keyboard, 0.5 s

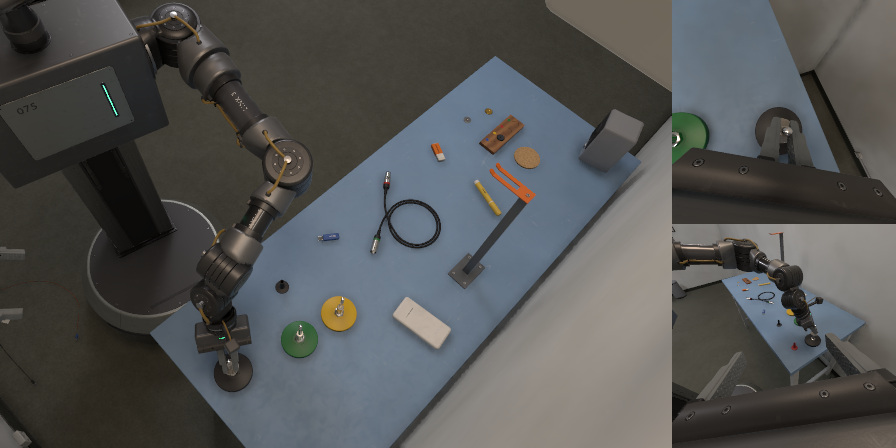R -483 879 317, 88 43 20, 29 -15 -95, 110. L -139 1169 244, 11 85 -51, -98 0 -21, 11. Camera 1252, 7 89 46, 100 -8 0

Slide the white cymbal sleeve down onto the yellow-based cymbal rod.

L> r56 x5
